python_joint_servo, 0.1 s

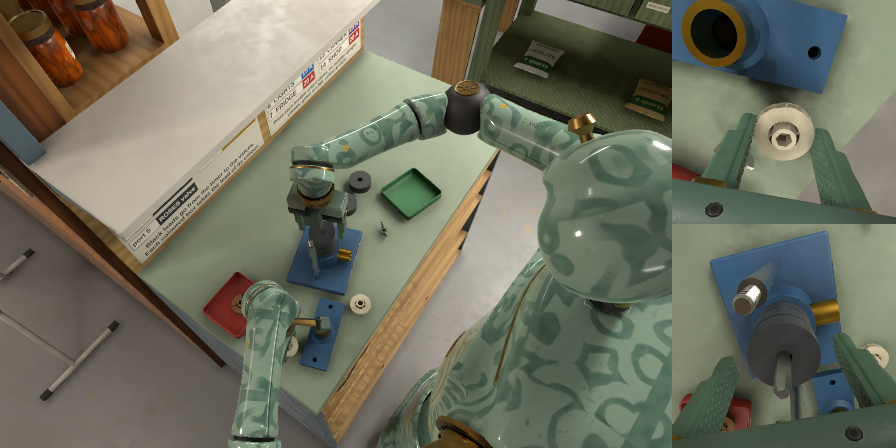R joints 87 12 -92 78 -129 103 -81, 501 -29 135, 0 0 -100, -91 -42 0, 76. L joints 42 35 -52 107 95 -126 -57, 415 188 39, 1 0 -100, -43 90 0, 45. Torso joints 393. Base. Camera 126 295 942, 38 -37 -85, -76 -65 -5
right.servo_j([1.520, 0.215, -1.605, 1.361, -2.244, 1.789, -1.411])
right.gripper.move(0.076)
left.servo_j([0.725, 0.614, -0.912, 1.869, 1.656, -2.207, -0.988])
left.gripper.move(0.045)
torso.move(0.393)
base.move(0.000, 0.000, 0.000)

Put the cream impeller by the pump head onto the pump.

right.servo_j([1.578, 0.268, -1.598, 1.389, -2.209, 1.828, -1.460])
left.servo_j([0.881, 0.600, -0.975, 1.899, 1.848, -2.317, -0.645])
left.gripper.move(0.035)
torso.move(0.392)
